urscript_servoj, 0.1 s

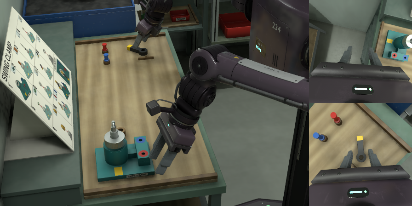R joints 100 119 -105 116 -66 -29 -44, 314 -599 63, 28 -39 -88, -81 -59 0, 44. L joints 114 52 -104 115 -74 -9 -31, 537 194 188, 47 -3 -88, -6 -100 0, 46. Torso joints 726. Base. Camera 832 1047 1010, -26 -77 -58, -94 35 -3
servoj([1.7384, 2.0764, -1.8345, 2.0307, -1.1589, -0.5032, -0.7764]) # right
rq_move(152) # right
servoj([1.9926, 0.9046, -1.8125, 2.0041, -1.2909, -0.1484, -0.5452]) # left
rq_move(148) # left
set_torso([0.726])
set_base([0.000, 0.000, 0.0000])

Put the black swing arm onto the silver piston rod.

servoj([1.7235, 2.0580, -1.8764, 1.9948, -1.0911, -0.5055, -0.8034]) # right
servoj([1.9923, 0.9035, -1.8126, 2.0031, -1.2908, -0.1484, -0.5450]) # left
set_base([0.000, 0.000, 0.0001])
